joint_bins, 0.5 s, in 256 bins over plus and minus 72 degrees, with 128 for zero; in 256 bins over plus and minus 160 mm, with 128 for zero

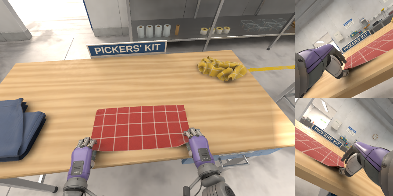R joints -25 0 2 116 -48 4 50, 327 -189 828, 64 1 -77, 77 1 64, 24, tips 15 27 124, 21 66 125, 4 66 125, -12 67 122. L joints 23 56 -82 116 -69 -74 117, 323 190 826, 64 1 -77, -77 -1 -64, 24, tips 15 -27 124, 21 -67 125, 4 -66 125, -12 -67 122. Torso joints 497. Base. Head -5 52. Camera 123 -6 1383, 61 -5 -79, -9 -100 0

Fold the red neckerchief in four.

116 126 131 137 129 132 127 64 128 128 128 128 128 128 128 128 128 128 128 128 121 133 126 137 122 122 127 67 128 126 128 128 128 128 128 128 128 128 128 128 128 128 128 128 128 128
